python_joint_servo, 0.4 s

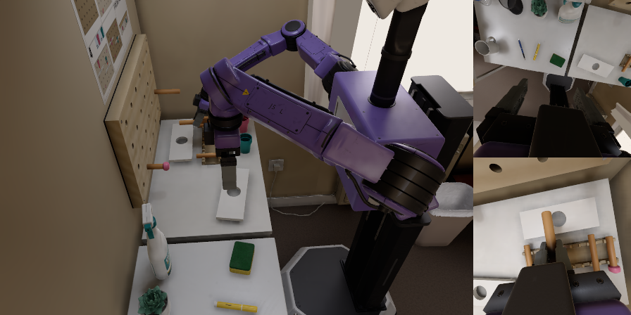R joints 123 71 39 99 -81 -54 43, 568 -424 877, 42 0 -91, 0 -100 0, 18. L joints 151 37 54 94 -6 -116 83, 458 185 1188, 0 0 -100, 0 -100 0, 94. Torso joints 725. Base. Camera 467 749 1723, -4 -74 -67, -100 7 -2
right.servo_j([2.141, 1.238, 0.682, 1.727, -1.414, -0.947, 0.757])
right.gripper.move(0.018)
left.servo_j([2.635, 0.641, 0.944, 1.648, -0.100, -2.033, 1.450])
left.gripper.move(0.094)
torso.move(0.725)
base.move(0.000, 0.000, 0.000)

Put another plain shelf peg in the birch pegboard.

right.servo_j([2.144, 0.976, 0.789, 1.580, -1.201, -1.055, 0.826])
right.gripper.move(0.000)
left.servo_j([2.635, 0.642, 0.944, 1.649, -0.101, -2.032, 1.450])
